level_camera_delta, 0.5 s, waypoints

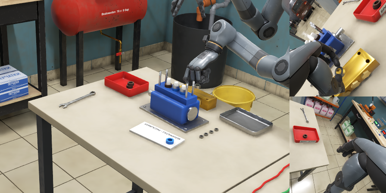R 208 524 1915, 0 100 0, -100 0 3, 96, tips 17 -13 122, 29 106 123, 6 107 125, -18 107 121. L 235 720 1641, 8 99 -12, 83 0 56, 9, tips 17 -28 108, 25 -62 110, 6 -45 65, -13 -42 58. Base. Camera 787, 2 43 90, 100 -5 0

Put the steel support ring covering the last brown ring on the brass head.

R500500500 L501512501500500500491t501496498i500505498m500500500r500500499 B500500500
